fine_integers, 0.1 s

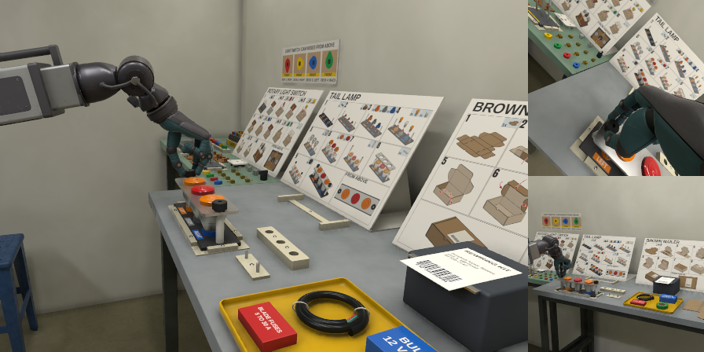R 641 141 89, 1 0 -100, 89 46 1, 17, tips 16 30 121, 24 63 123, 6 63 122, -8 28 65, -17 31 57. Base. Camera 727 -732 282, 9 97 -23, 100 -9 3
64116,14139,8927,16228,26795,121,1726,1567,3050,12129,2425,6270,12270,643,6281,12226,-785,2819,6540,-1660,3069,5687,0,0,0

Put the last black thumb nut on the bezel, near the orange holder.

64132,14157,8826,20677,23617,98,217,1694,4352,11655,2282,5533,12090,606,5647,12032,-800,2835,6398,-1609,3108,5767,0,-4,1
